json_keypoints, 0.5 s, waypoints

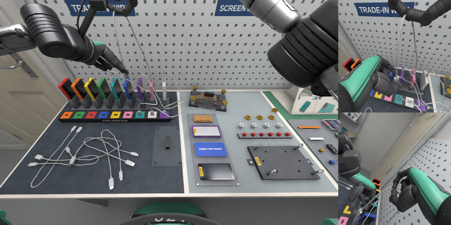R 559 153 415, 7 44 -89, 15 88 45, 0, tips 19 39 106, 21 51 108, 6 45 63, -10 43 56, -22 42 51. L 523 160 268, 30 -48 -82, -86 -51 -1, 14, tips 15 -27 124, 15 -68 125, 6 -44 74, -10 -41 65, -21 -39 59. Base. Head 0 43. Camera 119 0 487, 67 0 -74, 0 -100 0
{"right": {"points": [550.9, 100.4, 522.1, 558.0, 144.4, 410.2, 561.0, 162.1, 419.2], "thumb": [19.0, 38.8, 106.5], "index": [21.4, 51.1, 107.6], "middle": [6.2, 44.8, 63.2], "ring": [-10.3, 43.3, 56.2], "little": [-22.3, 42.1, 50.8]}, "left": {"points": [487.6, 217.9, 367.3, 508.5, 151.3, 268.2, 538.0, 168.7, 268.7], "thumb": [15.3, -26.6, 123.8], "index": [15.4, -68.0, 124.8], "middle": [6.4, -43.7, 73.5], "ring": [-9.6, -40.6, 65.2], "little": [-21.5, -39.3, 59.0]}, "base": [0.0, 0.0, 0.000], "head": [-0.001, 0.756]}

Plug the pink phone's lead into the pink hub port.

{"right": {"points": [550.7, 100.2, 522.1, 557.8, 144.3, 410.3, 560.8, 161.9, 419.2], "thumb": [18.3, 45.4, 103.4], "index": [20.5, 45.7, 104.6], "middle": [6.2, 44.8, 63.8], "ring": [-10.5, 42.9, 56.7], "little": [-21.9, 42.1, 50.7]}, "left": {"points": [487.9, 218.9, 368.2, 511.1, 153.3, 269.2, 536.6, 168.4, 269.7], "thumb": [15.3, -28.9, 123.7], "index": [15.2, -64.4, 124.7], "middle": [6.4, -43.7, 73.7], "ring": [-9.9, -40.6, 66.1], "little": [-21.1, -39.2, 59.2]}, "base": [0.0, 0.1, 0.000]}
